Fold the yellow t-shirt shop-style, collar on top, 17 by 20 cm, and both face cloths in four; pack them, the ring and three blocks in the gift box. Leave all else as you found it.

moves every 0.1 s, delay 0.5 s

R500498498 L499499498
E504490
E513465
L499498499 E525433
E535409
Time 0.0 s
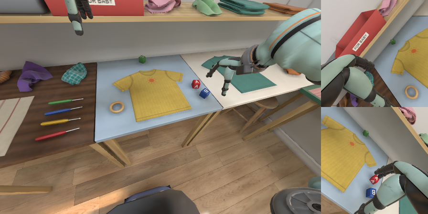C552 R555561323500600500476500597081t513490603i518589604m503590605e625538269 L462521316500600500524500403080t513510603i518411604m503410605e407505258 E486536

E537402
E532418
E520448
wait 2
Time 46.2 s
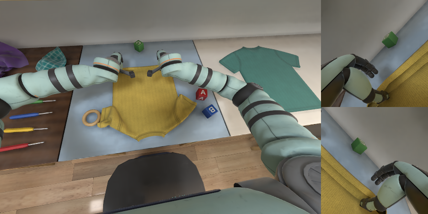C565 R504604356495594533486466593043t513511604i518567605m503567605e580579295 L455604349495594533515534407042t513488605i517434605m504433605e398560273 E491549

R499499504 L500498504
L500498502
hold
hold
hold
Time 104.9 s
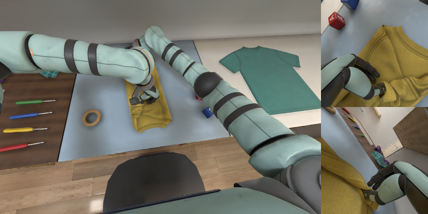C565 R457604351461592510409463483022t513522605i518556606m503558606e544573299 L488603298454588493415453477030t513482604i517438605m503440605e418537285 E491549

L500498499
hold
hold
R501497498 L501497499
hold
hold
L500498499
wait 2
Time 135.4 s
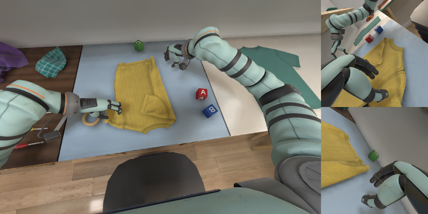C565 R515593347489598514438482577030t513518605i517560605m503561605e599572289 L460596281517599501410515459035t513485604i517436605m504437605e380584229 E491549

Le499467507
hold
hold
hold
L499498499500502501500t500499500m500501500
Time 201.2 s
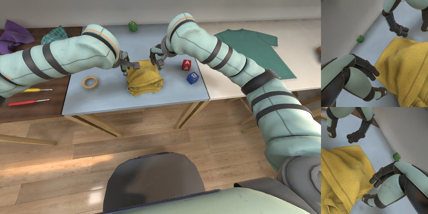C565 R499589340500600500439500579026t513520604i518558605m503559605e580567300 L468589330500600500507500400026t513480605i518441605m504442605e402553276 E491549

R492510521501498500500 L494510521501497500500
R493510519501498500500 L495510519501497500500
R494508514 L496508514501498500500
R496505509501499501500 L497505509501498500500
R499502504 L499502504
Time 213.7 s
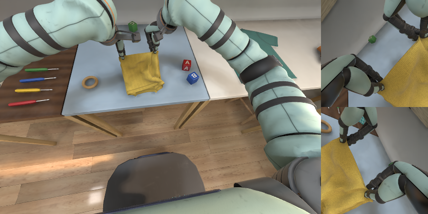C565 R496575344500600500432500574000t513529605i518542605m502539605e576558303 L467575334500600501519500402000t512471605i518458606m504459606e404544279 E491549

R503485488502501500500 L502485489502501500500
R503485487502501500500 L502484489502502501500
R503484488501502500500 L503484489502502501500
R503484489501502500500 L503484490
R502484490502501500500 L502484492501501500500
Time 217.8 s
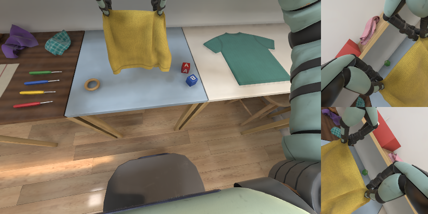C564 R499535333497598522446480582000t513529605i518542605m502539605e581527303 L469535328497598521501521402000t513469604i518458606m504460605e403520275 E491549

R500475499e500476491 L500474499e503476492
R500477499e500478492 L500477499501500500500e503478493
R500477499e500477492 L500477499e503478493
R501478499e500478492 L500477499e503478493
R500477499e500478493 L500477499e503478494
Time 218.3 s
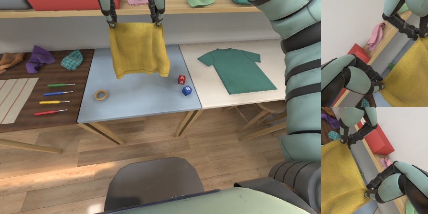C560 R498537341497598521446481582000t513529605i518542605m502539605e580527307 L468537337497598521501521402000t513469604i518458606m504460605e402521278 E491549

R500480499e499481494 L500481499e503482495
R500480499e499482494 L500480499e503482496
R500477499e499479494 L500477499e503479495
R500476499e499478494 L500477498e503478495
R500478499e499479495 L500478498e503479496
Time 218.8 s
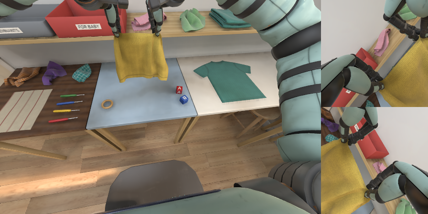C556 R496540349497598521446481582000t513529605i518542605m502539605e579528310 L466540345497598522502522402000t513469604i518458606m504460605e402522281 E491549

R500478499e499479495 L500478499e503479496
R500478499e499479495 L500477500e503479496
R500479499e499480496 L500478499e503480497
R501478499e499480496 L500479499e503481497
R501480499e499482496 L500481499e503482498
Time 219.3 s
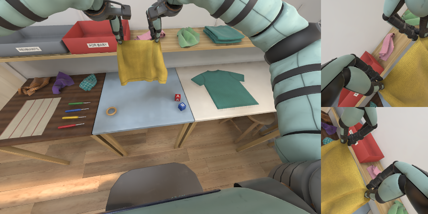C553 R495543356497598521446481582000t513529605i518542605m502539605e578530313 L465543351497598522502522402000t513469604i518458606m504460605e403524284 E491549

R500481499e499482497 L500480499e503482498
R500479499e499481497 L500479499e503481498
R500479499e498481497 L500479499e503481498
R500482499e499483498 L500482499e502484499
R500480499e499482498 L500481499e502483499
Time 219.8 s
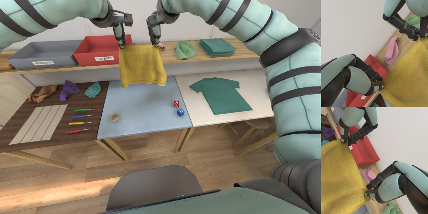C551 R495544360497598521445481582000t513529605i518542605m502539605e577531315 L464544355497598522502522402000t513469604i518458606m504460605e403525287 E491549

R500479499e499480498 L500479499499500500500e502480499
R500478499e499479498 L500478499e502479499
R500477499e499478498 L500477499e502478499
R500477499e499478498 L500477498e501478499
R500477499e499478499 L500477499e501479499
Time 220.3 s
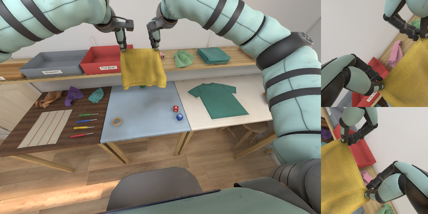C550 R494545363497598521445481582000t513529605i518542605m502539605e576532316 L464545359497598522502522402000t513469604i518458606m504460605e403527288 E491549

R500479499e499479499 L500478499e501480500
R500481499e500481499 L500481499e500481500
R500485499e500484500 L500485499e500484500
R500489498499500500500e500488500 L500489499e500489500
R501492498e500493500 L500492499e500494500
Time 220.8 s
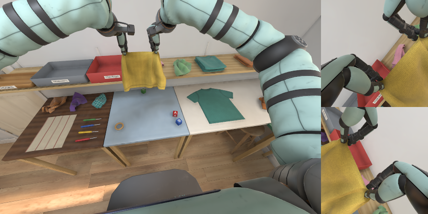C549 R493546366497598521446481582000t513529605i518542605m502539605e575533317 L464546361497598521502521402000t513469604i518458606m504460605e404528290 E491549

R501495499 L500495498
hold
hold
hold
hold
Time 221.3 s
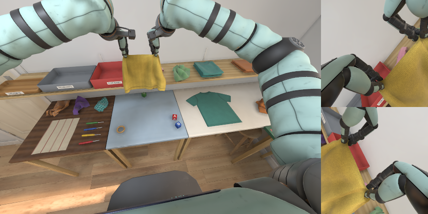C548 R493549367497598520445481582000t513529605i518542605m502539605e575532318 L463549362497598521502521402000t513469604i518458605m504460605e404527290 E491549

R500497498
hold
hold
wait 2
E511489
E532468
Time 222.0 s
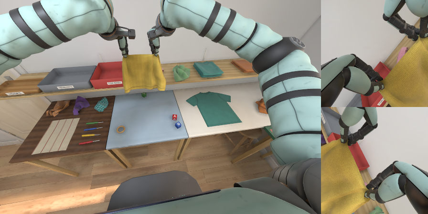C548 R493548367497598520445481582000t513529605i518542605m502539605e575532317 L463548362497598521502521402000t513469604i518458606m504460605e404527290 E491549

E552448
E557444
E541459
hold
hold
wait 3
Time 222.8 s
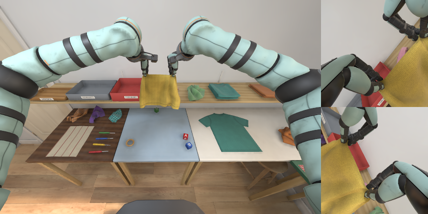C537 R521553364501598521463481591000t513529605i518542605m502539605e592537299 L491553365501598521482521404000t513469604i518458606m504460605e418532306 E503537

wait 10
R500500498 L500500499
R500505499e500507500 L500505499e501508501
R500512499e500514501 L500512498e501514501
R500519499e500520501 L500519498e500519501
R500522499e501521501 L500522499e500521501
R500522499e501522501 L499521499e500523502
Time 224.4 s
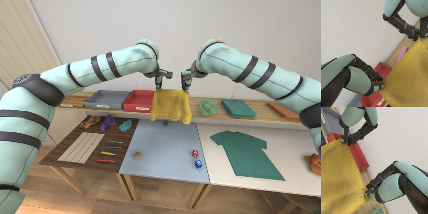C534 R528554362502598520467481593000t513529605i518542605m502539605e595538294 L498554365502598521478521405000t513469604i518458606m504460605e422533310 E506534

R500517499e500520501 L499517499e501520502
R500515498e500519502 L500516499e501519502
R500515498e500518502 L500515498e501518502
R500515498e500517502 L500514498e501517502
R499516498e500518502 L499516499e501518502
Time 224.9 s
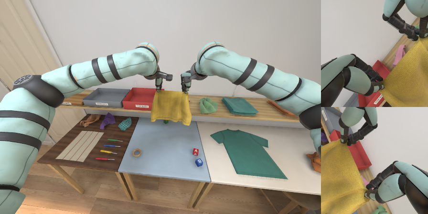C534 R528557362502598520467481593000t513529605i518542605m502539605e596540294 L498557365502598521477521405000t513469604i518458606m504460605e422535310 E506534

R499519499e500521503 L499519499e500521503
R500517499e500519503 L500517499e501520503
R500517499e501519503 L500517499e501520503
R500520499e501522504 L500521498e501523504
R500519499e501522504 L500520498e500522504
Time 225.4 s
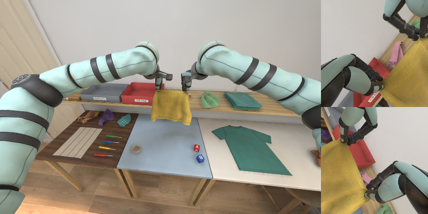C535 R528556360502598521468481593000t513529605i518542605m502539605e596539293 L498556363502598521478521405000t513469604i518458606m504460605e421534309 E506534

R500517498e501520504 L500517499e500519503
R500517498e501520504 L499517499e500520504
R500518498e501521504 L499518498e499521504
R499515498e501520504 L500515498e500519504
R499510498e501514504 L500510498e501515504
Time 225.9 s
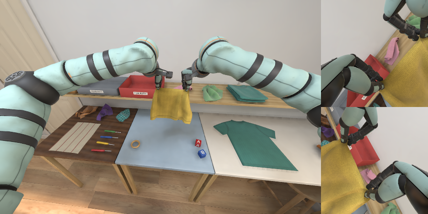C536 R528556357502598520467481593000t513529605i518542605m502539605e597538291 L497556360502598521478521405000t513469604i518458606m504460605e420534308 E506534

R500503498 L500503497
R500498497
hold
hold
hold
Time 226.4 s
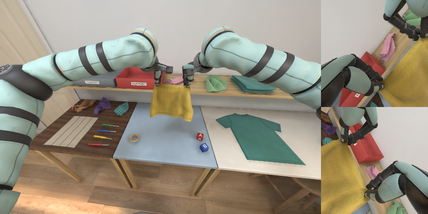C538 R527553353502598521467481593000t513529605i518542605m502539605e597535288 L497553356502598521478521405000t513469604i518458606m504460605e419530305 E506534

hold
hold
hold
hold
hold
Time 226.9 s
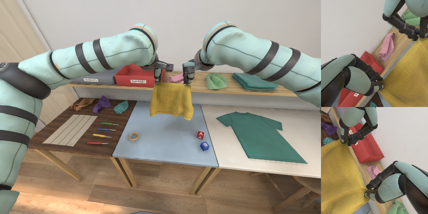C539 R527552352502598521467481593000t513529605i518542605m502539605e597534288 L497552354502598521478521405000t513469604i518458606m504460605e419529305 E506534

R500502499e500504501 L499501499e501503501
R500507500e501509502 L500507500e500508502
R500514500e501515504 L500514500e500515504
R500519501e502520505 L500519501e500519505
R500524501e502524506 L500524501499500500500e499523506
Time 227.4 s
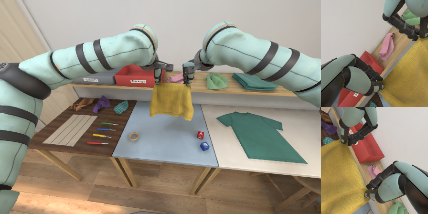C539 R527552352502598520467481593000t513529605i518542605m502539605e597534288 L497552354502598521478521405000t513469604i518458606m504460605e419529304 E506534

R500526500e503525506 L500526499e499523506
R500524499500500500500e503524506 L500523498e498523506
R500521498e503522506 L499520499e499523508
R500519498e502520506 L500519499e500521506
R500519498499500500500e502522507 L500520499e500522507
